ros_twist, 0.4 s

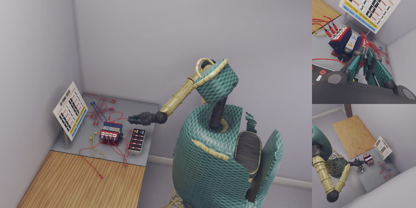R 596 -355 191, 90 3 -44, 19 -93 32, 9. Base. Camera 56 934 1534, 21 -73 -65, -94 -34 8

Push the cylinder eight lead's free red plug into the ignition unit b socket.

twist: {linear: {x: -0.107, y: 0.121, z: -0.106}, angular: {x: 0.67, y: -0.68, z: 0.10}}
gripper: {position: 0.000}
cmd_vel: {linear: {x: 0.000, y: 0.000}, angular: {z: 0.000}}
